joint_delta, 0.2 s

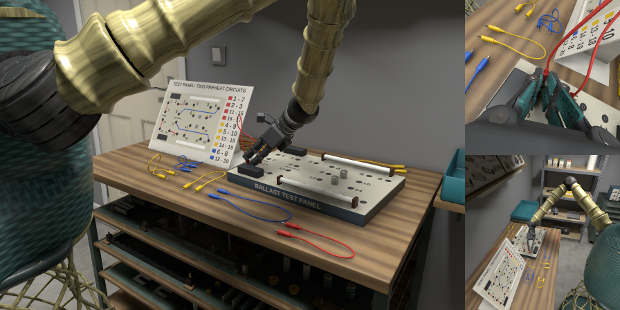R joints 127 31 22 108 4 -40 64, 666 -120 71, -18 65 -74, 96 28 1, 11. Torso joints 637. Base. Camera -119 -817 441, 67 67 -33, 70 -71 -2

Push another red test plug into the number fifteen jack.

R517473482505492513517489
